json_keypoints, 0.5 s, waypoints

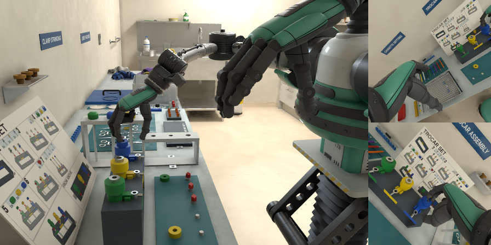R 528 -120 185, 8 1 -100, 96 28 8, 46, tips 15 17 124, 24 78 125, 6 78 125, -10 41 66, -21 39 59. L 322 276 378, 0 0 -100, -100 0 0, 96, tips 15 12 123, 21 -106 124, 4 -106 125, -13 -107 122, -28 -104 102. Base. Camera 476 652 483, -11 -94 -32, -99 11 2
{"right": {"points": [517.9, -121.4, 304.5, 496.6, -129.1, 182.1, 559.5, -110.7, 187.7], "thumb": [15.3, 17.0, 124.3], "index": [23.9, 77.8, 125.4], "middle": [6.2, 77.6, 125.3], "ring": [-10.0, 40.6, 65.8], "little": [-21.2, 39.2, 59.4]}, "left": {"points": [322.4, 275.9, 498.2, 264.2, 275.7, 378.3, 380.2, 275.8, 378.1], "thumb": [15.1, 12.0, 123.1], "index": [21.1, -105.7, 124.2], "middle": [4.0, -106.2, 125.3], "ring": [-12.5, -106.9, 121.5], "little": [-28.1, -104.4, 102.2]}, "base": [0.0, 0.0, 0.000]}

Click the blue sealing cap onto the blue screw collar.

{"right": {"points": [520.2, -123.0, 286.2, 492.2, -131.6, 165.2, 555.1, -113.2, 167.2], "thumb": [15.1, 16.7, 124.3], "index": [23.9, 77.2, 124.8], "middle": [6.2, 77.7, 125.8], "ring": [-10.0, 40.7, 66.0], "little": [-21.6, 39.2, 59.7]}, "left": {"points": [323.8, 275.8, 497.7, 265.5, 275.5, 377.9, 381.5, 275.6, 377.5]}, "base": [0.2, -0.1, 0.000]}
